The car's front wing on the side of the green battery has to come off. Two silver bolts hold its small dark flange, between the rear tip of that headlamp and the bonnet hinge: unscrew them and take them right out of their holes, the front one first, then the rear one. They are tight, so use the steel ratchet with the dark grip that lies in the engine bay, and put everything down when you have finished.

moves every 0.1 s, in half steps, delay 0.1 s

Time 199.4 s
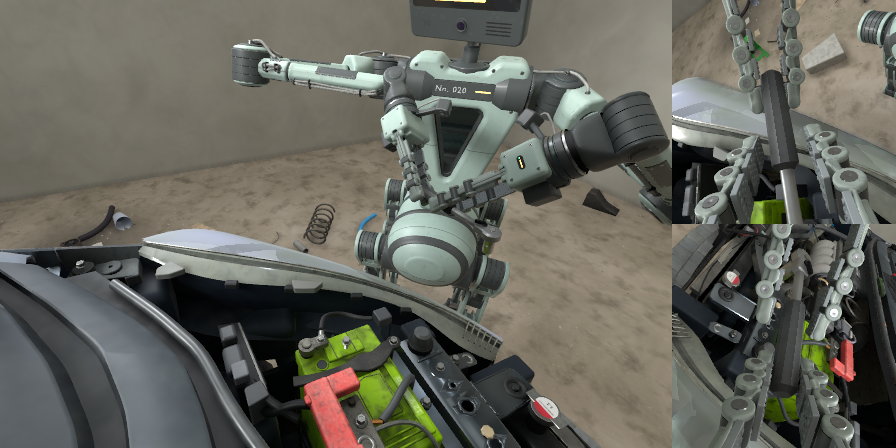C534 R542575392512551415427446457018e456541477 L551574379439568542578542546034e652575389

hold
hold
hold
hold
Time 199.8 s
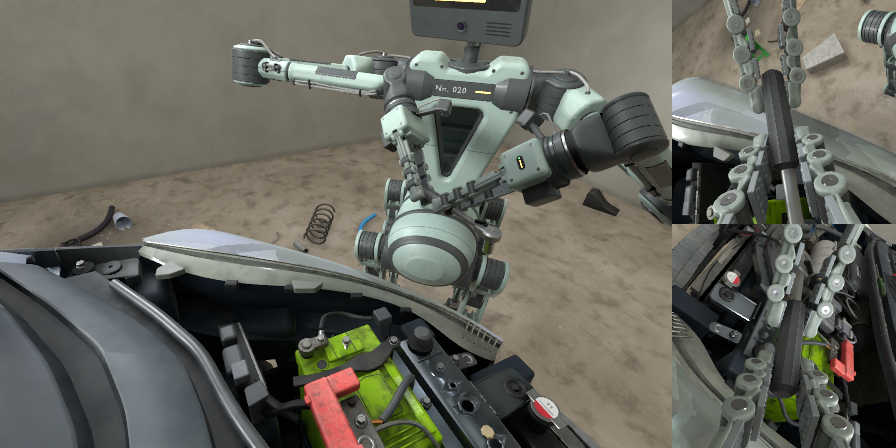C534 R542576393512552415428446457018e456541477 L551574379439567542578542546019e652575389

hold
hold
R500498500500500500518
hold
hold
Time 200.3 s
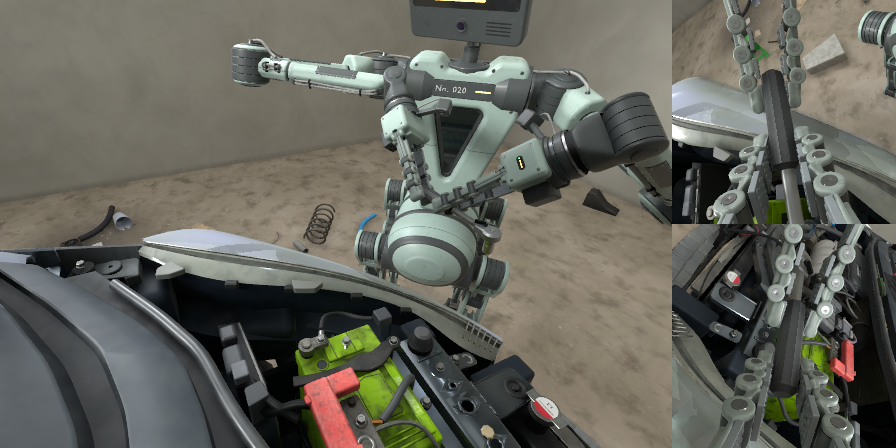C534 R542575392512552415428446457021e456541477 L551574379439567542578542546019e652575389

hold
hold
hold
hold
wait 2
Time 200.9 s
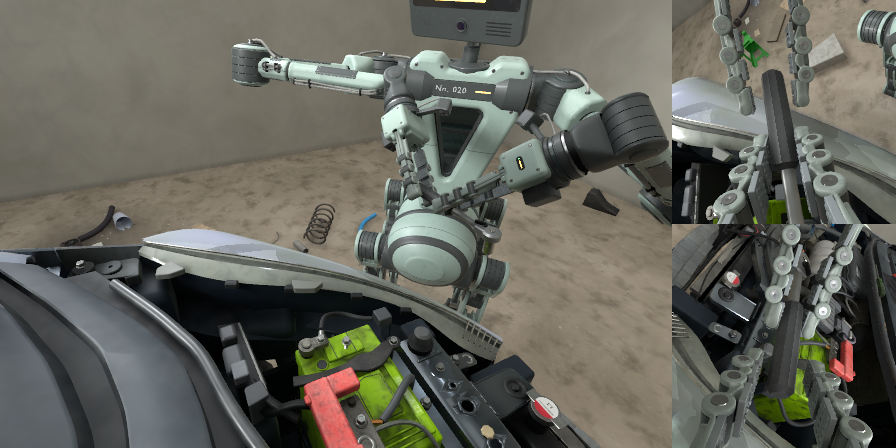C534 R542575392512552415428446457037e456541477 L551574379439568542579542546019e652575389

R507488503
R515474506
R520452509502502500500
R509442507504504499500
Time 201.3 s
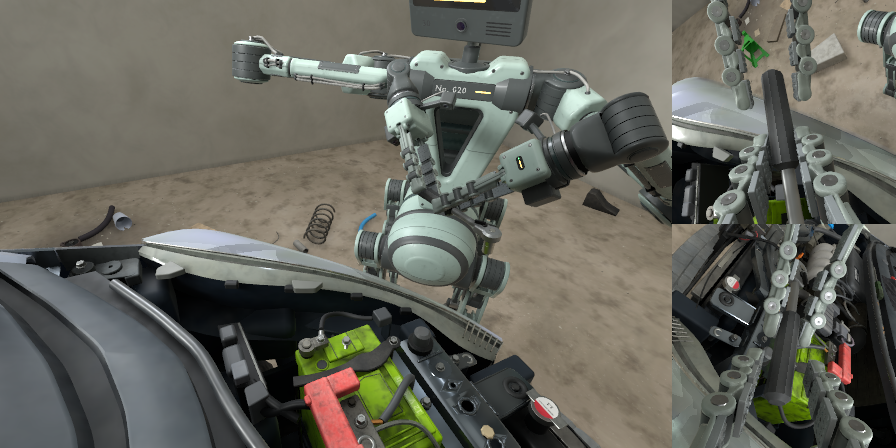C534 R544569394512552415427447457037e457537475 L551574379439568542579542546019e652575389

R459462495506506499500
R406492481510508500500
R378508476512510500500e469520582
R378512474512510498500e476520575
